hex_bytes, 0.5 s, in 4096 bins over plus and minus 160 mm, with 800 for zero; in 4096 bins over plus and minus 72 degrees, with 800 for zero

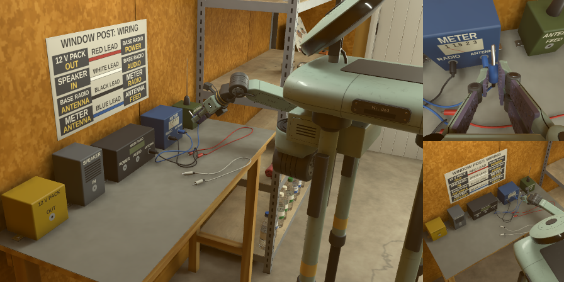R -38 575 1581, -59 68 43, 59 0 81, 14. Base. Camera 1531, 1 39 92, 100 -3 0

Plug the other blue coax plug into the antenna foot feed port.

8A3BE08EC8556F8795FFF800800800
